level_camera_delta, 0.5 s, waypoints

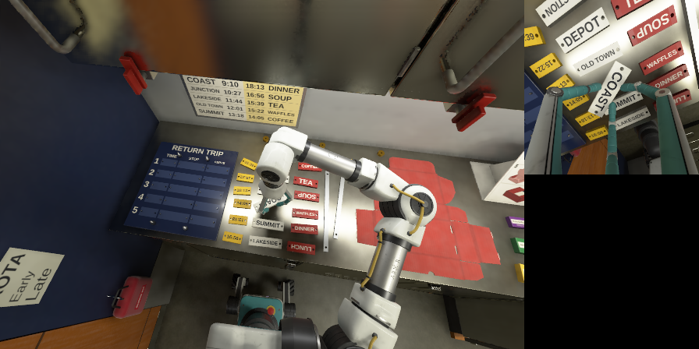R 30 746 258, 0 100 0, 40 0 -92, 40, tips 0 -29 199, 22 13 199, -21 14 199. Base. Camera 819, 0 89 45, 100 0 0

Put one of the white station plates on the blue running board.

R501490505500366500485t500510498i496493498m504493498 B500500500
